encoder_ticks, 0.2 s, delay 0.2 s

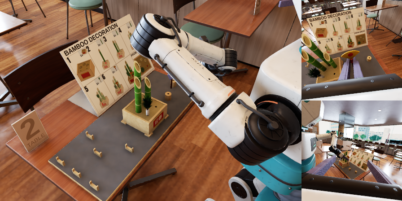R joints -21 54 63 104 -36 90 -50, 326 -385 1085, 45 89 -7, 89 -45 -2, 128. L joints 111 9 -117 119 -129 87 126, 502 40 877, 78 11 -62, 15 -99 0, 11. Torso joints 256. Base. Camera -74 598 1464, 58 -46 -67, -61 -79 0
1803,2667,2770,3230,1636,3073,1480,128,3312,2145,719,3403,584,3035,3485,11,256,0,0,2048

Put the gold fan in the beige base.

1803,2668,2770,3230,1636,3072,1481,128,3336,2256,673,3534,544,3045,3517,0,255,0,0,2048
